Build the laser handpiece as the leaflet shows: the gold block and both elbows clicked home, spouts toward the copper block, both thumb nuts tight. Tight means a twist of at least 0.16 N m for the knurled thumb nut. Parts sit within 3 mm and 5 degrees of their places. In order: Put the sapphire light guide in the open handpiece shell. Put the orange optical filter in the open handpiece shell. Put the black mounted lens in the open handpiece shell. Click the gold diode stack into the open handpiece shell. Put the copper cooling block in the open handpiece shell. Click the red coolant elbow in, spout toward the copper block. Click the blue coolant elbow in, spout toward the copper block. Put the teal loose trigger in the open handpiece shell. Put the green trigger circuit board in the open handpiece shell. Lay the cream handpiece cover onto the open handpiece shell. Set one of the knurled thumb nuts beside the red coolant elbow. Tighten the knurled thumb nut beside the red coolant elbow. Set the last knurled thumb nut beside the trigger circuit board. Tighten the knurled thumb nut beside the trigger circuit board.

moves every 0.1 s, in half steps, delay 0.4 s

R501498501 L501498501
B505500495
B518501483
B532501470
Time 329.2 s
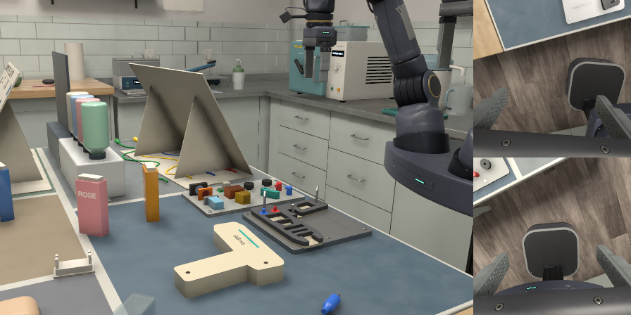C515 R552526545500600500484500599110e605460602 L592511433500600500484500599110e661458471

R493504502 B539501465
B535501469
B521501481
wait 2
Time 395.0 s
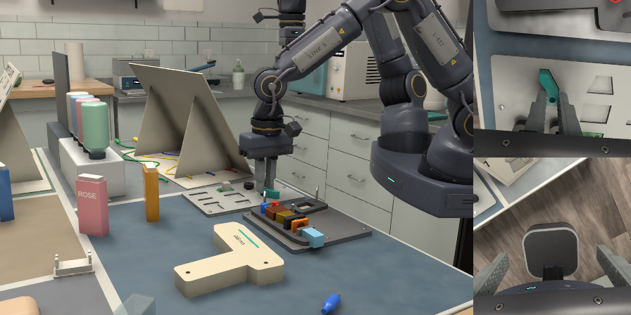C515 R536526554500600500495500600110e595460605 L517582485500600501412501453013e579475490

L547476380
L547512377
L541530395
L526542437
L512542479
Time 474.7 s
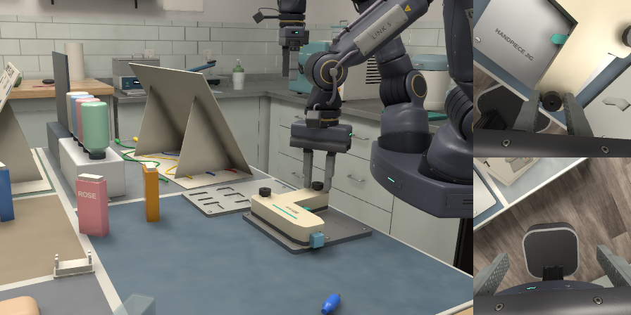C515 R536526554500600500495500600110e595460605 L542573465500600500406500534029e602464472

L503500500500376500500
L502498501500386500493
L502498501502426501500
L502498501500472500500
L504498501500494500500
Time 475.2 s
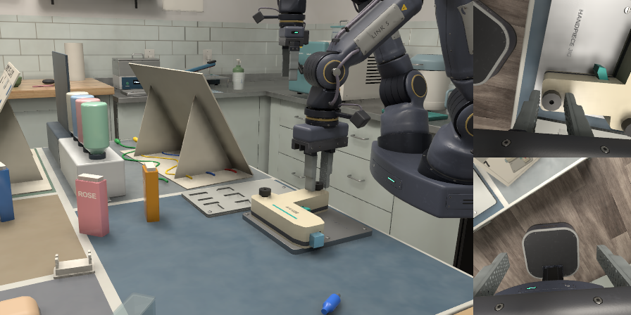C515 R536526554500600500495500600110e595460605 L542573465500600500426500433029e600463479

L502498501500500500493
hold
L502498501500510500493
L502498501500550500504
L502498501499592502500
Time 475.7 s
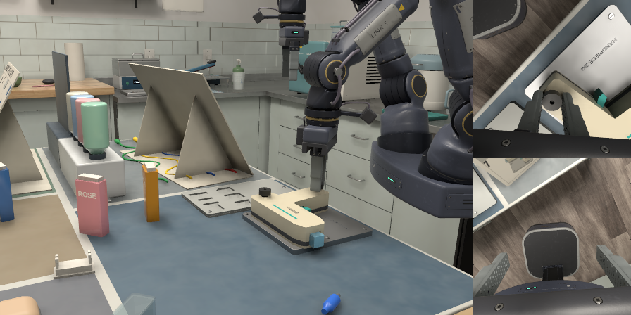C515 R536526554500600500495500600110e595460605 L542573465499600500463500407023e599462483

L502498501499616502500
L502498501499622502500
L502498501499622502500
L502498501499622502500
L500498500499620502500
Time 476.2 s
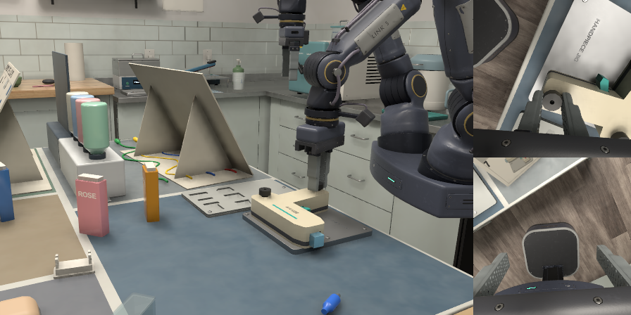C515 R536526554500600500495500600110e595460605 L542573465500600500427500432022e600463481

L500498500499620502500
L500498500499624502500
L500498500499624502500
L500498500499620502500
L500498500499622502500
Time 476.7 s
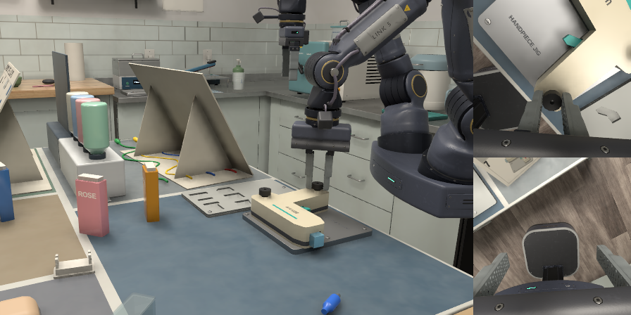C515 R536526554500600500495500600110e595460605 L543573465500600500406500533022e602464473

L500498500499622502500
L499498502499622502500
L499498502499620502500
L499498502499622502500
L499498502499622502500
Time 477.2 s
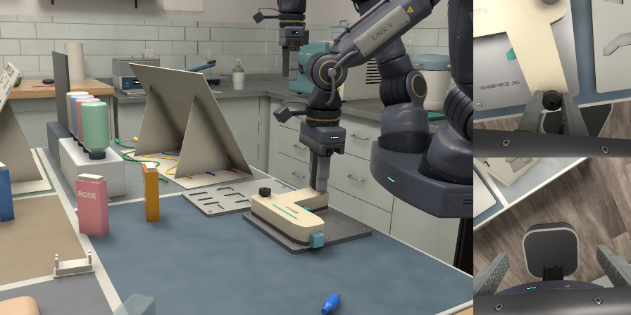C515 R536526554500600500495500600110e595460605 L543573465500600500487500599022e604465468

L499498502499622502500
L500498503499620502500
L500498503500620503500
L500498503500620503500
L500498503500624503500
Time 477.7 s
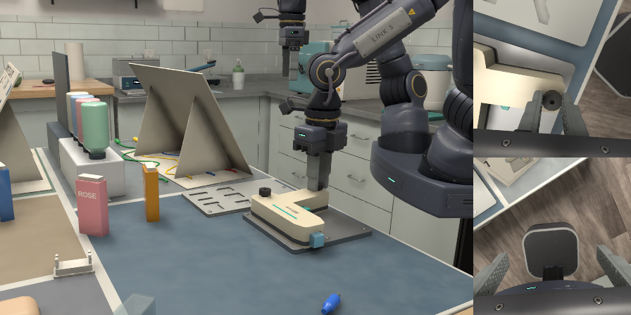C515 R536526554500600500495500600110e595460605 L543573465500600500582500557022e605467462

L500498503499622502500
L500498503499614502510
L500498503499574502507
hold
L502498501502504501500
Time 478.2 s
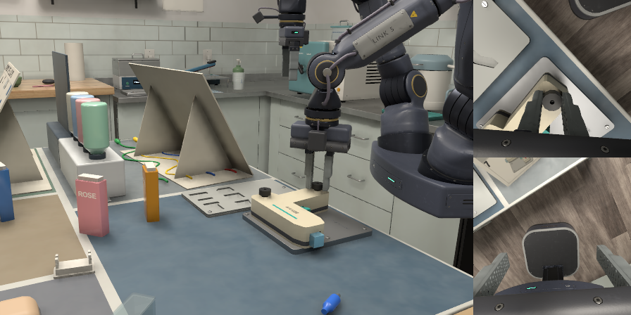C515 R536526554500600500495500600110e595460605 L543573465500600500589500454022e606469458

hold
hold
hold
hold
hold
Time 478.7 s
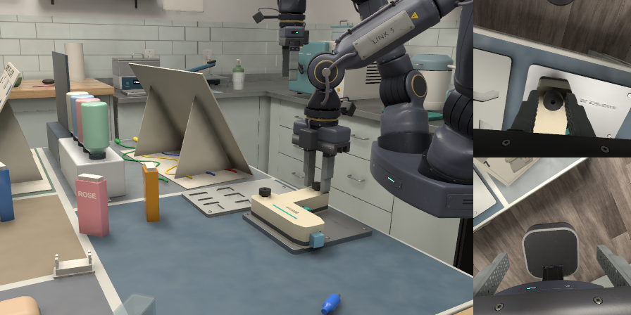C515 R536526554500600500495500600110e595460605 L542573465500600500561501421032e607470455

hold
L502498501500452500500
L502498501500404500500
L500498503500382500500
L503498502500378500500
L502498501500376500500
L502498501501378498500
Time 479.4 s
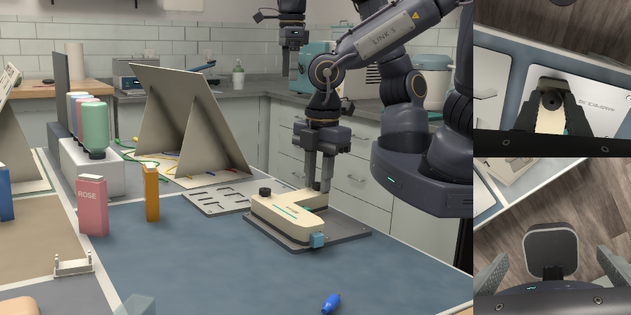C515 R536526554500600500495500600110e595460605 L542573465499600501571501429029e607470456

L502498501501380498500
L502498501500380500500
L502498501500378500500
L503498502500378500500
L502500501500380500500
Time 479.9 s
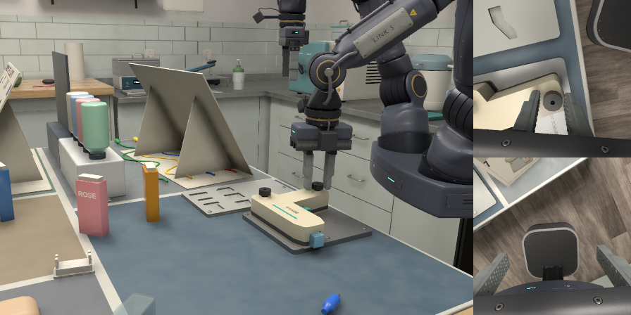C515 R536526554500600500495500600110e595460605 L542573465499600500596500529029e605467461

L502500501500380500500
L502498501502380501500
L502498501502378501500
L502498501500380500500
L502498501501378498500e493498515
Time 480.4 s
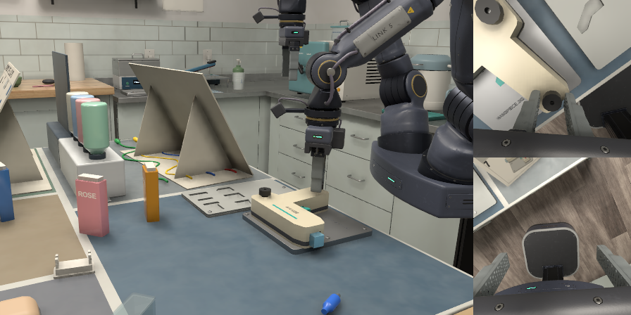C515 R536526554500600500495500600110e595460605 L542573465500600500518500598029e604465466

L502498501500378500500
L503498500500376500500
L503498502502380501500
L502498501502378501500
L502500501500380500500
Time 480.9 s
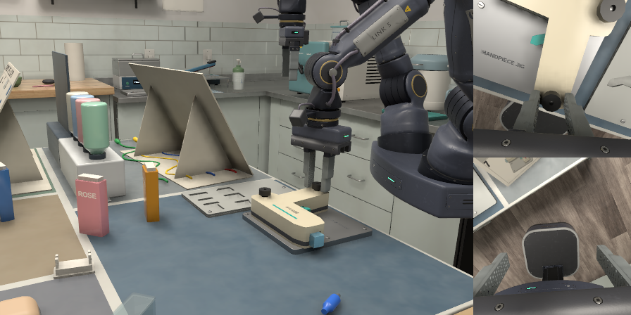C515 R536526554500600500495500600110e595460605 L542573465500600500422500563029e602464471

L502498501500378500500
L502498501500378500500
L502498501500388500493
L502498501500426500500
L502498501
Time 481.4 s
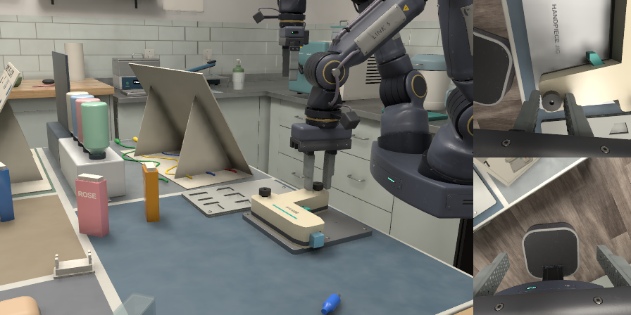C515 R536526554500600500495500600110e595461605 L542573465499600500409500459029e601463477

hold
L502500501500500500493
hold
L502500501500508500493
L502500501500548500504
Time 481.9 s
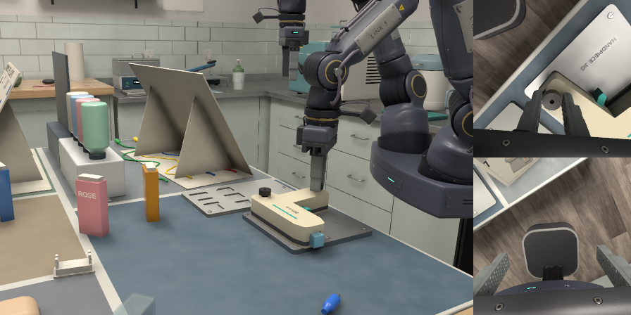C515 R536526554500600500495500600110e595461605 L542573465500600500462500407023e599462484

L502500501500594500500
L502500501500618500500
L503500500500624500500
L503500500500624500500
L503500500500624500500
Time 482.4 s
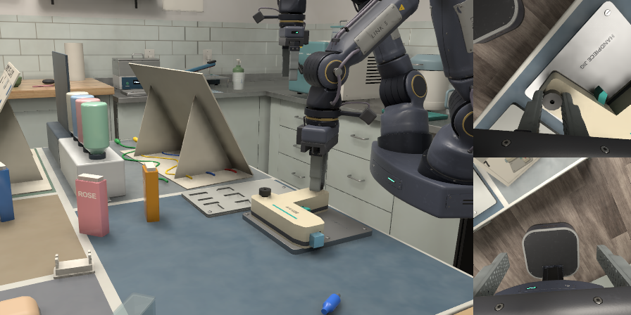C515 R536526554500600500495500600110e595461605 L542573465500600500451500413022e599463483

L500500500500622500500
L500500500499624502500
L500500500499624502500
L500500500499624502500
L500500500499620502500
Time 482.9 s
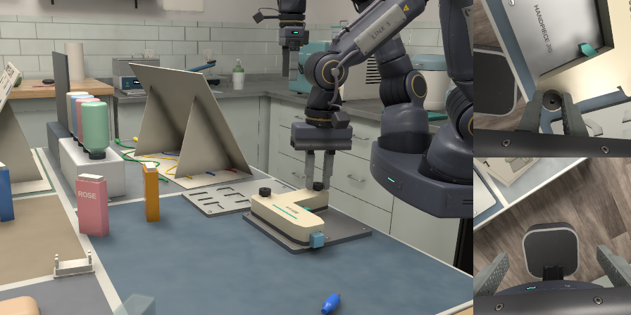C515 R536526554500600500495500600110e595461605 L543573465500600500400500501022e602463475

L500500500499622502500
L500500500499620502500
L499500502499622502500
L499500502499622502500
L499500502499622502500
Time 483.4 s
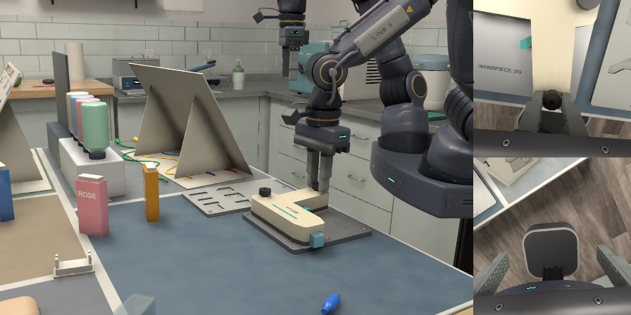C515 R536526554500600500495500600110e595461605 L543573465500600500456500590022e603465469

L499500502499624502500
L499500502499622502500
L500500503499622502500
L500500503499624502500
L500500503500624503500
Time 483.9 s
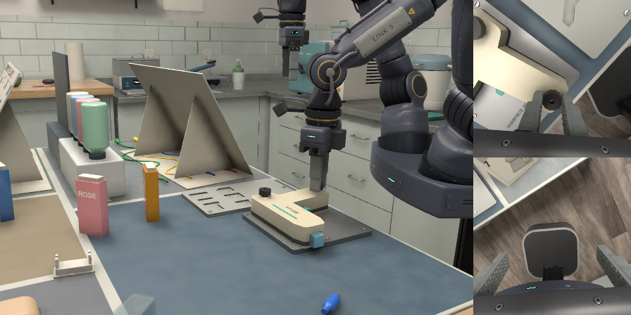C515 R536526554500600500495500600110e595461605 L543573465500600500559500581022e605467463

L500500503500622503500
L500500503499622502500
L500500503499616502500
L500500503500576500500
L502500501500530500504
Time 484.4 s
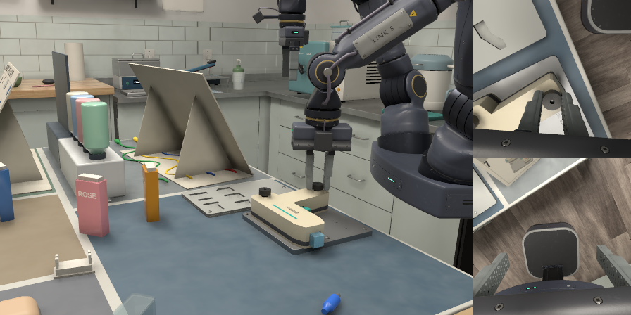C515 R536526554500600500495500600110e595461605 L543573465500600500599500485023e606468459

hold
hold
hold
hold
hold
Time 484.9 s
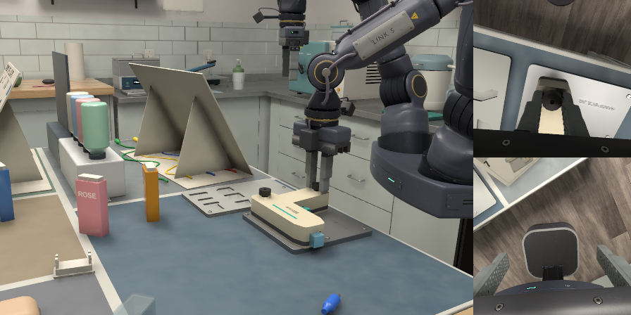C515 R536526554500600500495500600110e595461605 L542573465500600500562500421023e607470456

L502498501500500500510
L502498501500500500507
L502498501
hold
hold
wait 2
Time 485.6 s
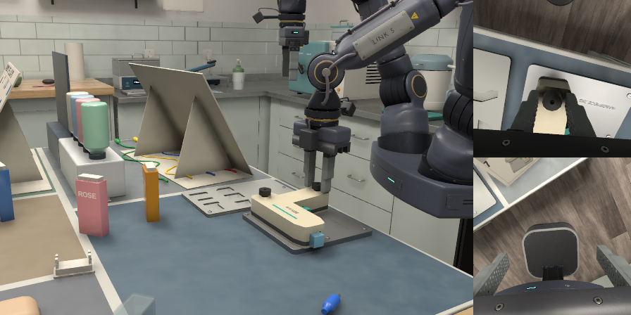C515 R536526554500600500495500600110e595461605 L542573465500600500561500421033e607470456

hold
L502480501
L502458501500500500530
L502434501
L503422502
L503412502
L502412501
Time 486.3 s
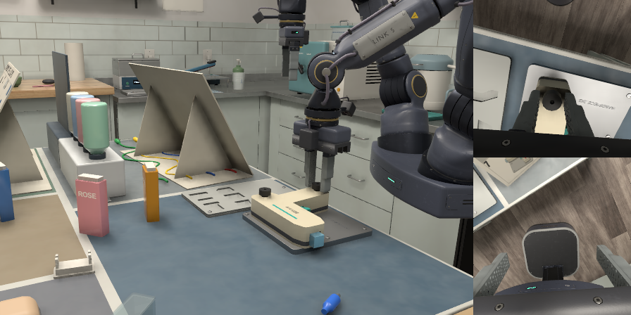C515 R536526554500600500495500600110e595461605 L542572465500600500561500421030e607470456

L502428501
L502450501
L502474501
hold
hold
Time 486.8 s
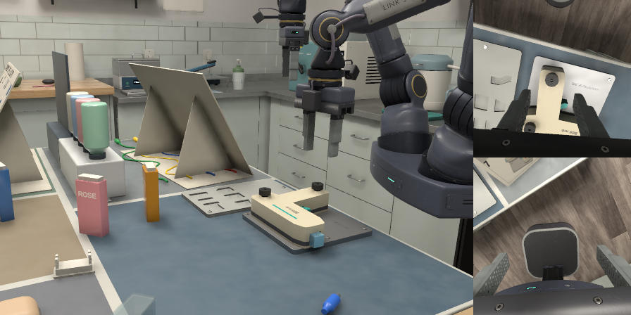C515 R536526554500600500495500600110e595461605 L543553465500600500561500421059e616465460

hold
hold
hold
hold
hold
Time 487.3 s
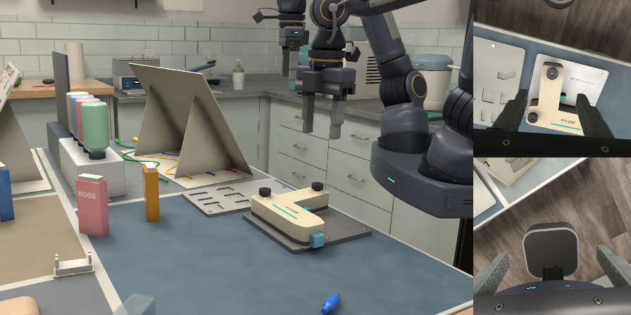C515 R536526554500600500495500600110e595461605 L542546465500600500561500421060e617464461

hold
hold
hold
hold
hold
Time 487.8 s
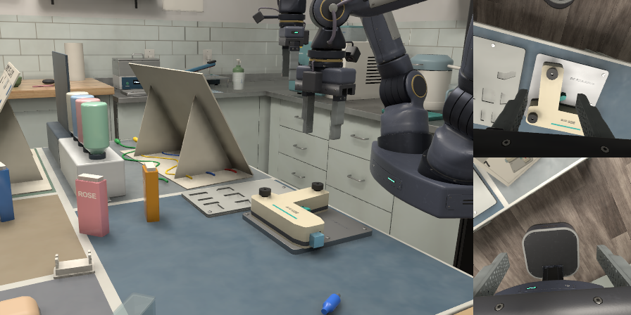C515 R536526554500600500495500600110e595461605 L542546465500600500561500421060e617464461

done
